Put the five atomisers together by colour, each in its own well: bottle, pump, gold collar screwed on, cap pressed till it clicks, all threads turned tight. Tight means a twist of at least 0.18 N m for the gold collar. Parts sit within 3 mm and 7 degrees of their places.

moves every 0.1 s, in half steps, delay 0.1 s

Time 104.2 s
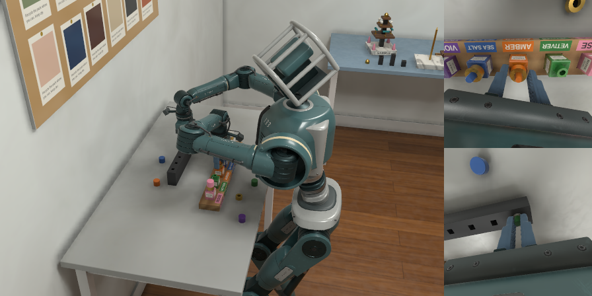C532 R460783704500600500522500598010e525721739 L496782663500600501466501406035e474709593

L500500500500382500500
L500500500498392500465
L500500500498432500500
L500500500500476500500
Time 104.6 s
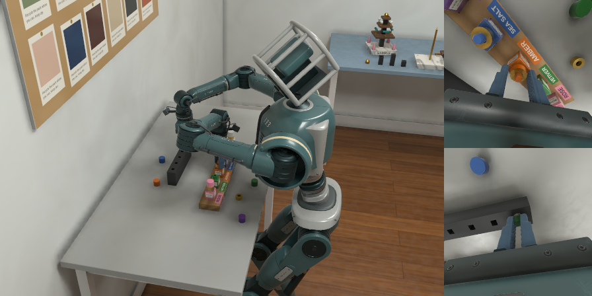C532 R460783704500600500522500598010e525721739 L496782663500600500545500411029e474708594

hold
L500502500500508500500
L500502500500550500500
L500502500500594500500
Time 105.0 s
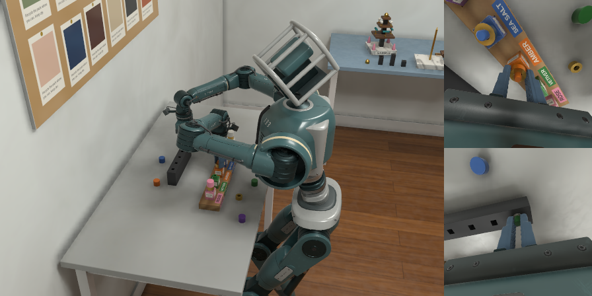C532 R460783704500600500522500598010e525721739 L496782663500600500542500409027e474708594

L500502500500612500500
L500502500500616500500
L500502500500616498500
L500500500500616498500
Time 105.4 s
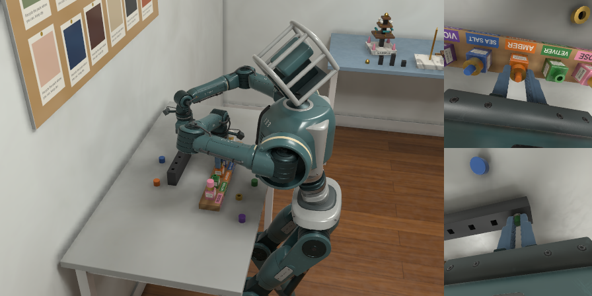C532 R460783704500600500522500598010e525721739 L496782663500600500461500408027e474709594

L500500500500616500500
L500500500502618500500
L500500500500616498500
L500500500500616500500
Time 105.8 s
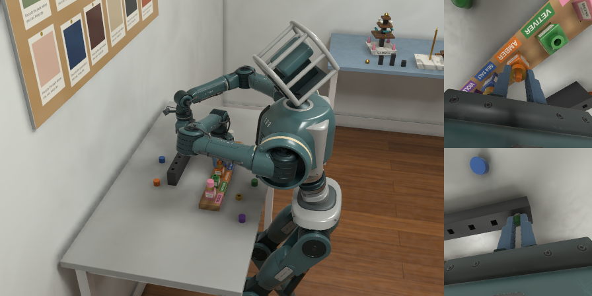C532 R460783704500600500522500598010e525721739 L496782663500600500404500472027e473711593

L500500502500618500500
L500500500500620498500e500496500
L500500500500618498500
L500500500502616500500
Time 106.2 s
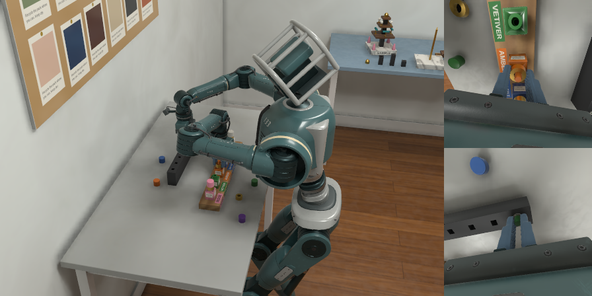C532 R460783704500600500522500598010e525720739 L496782663500600499418501557027e474711593

L500500500502616500500
L500500502500618498500
L500500502500618498500
L500500502500618498500
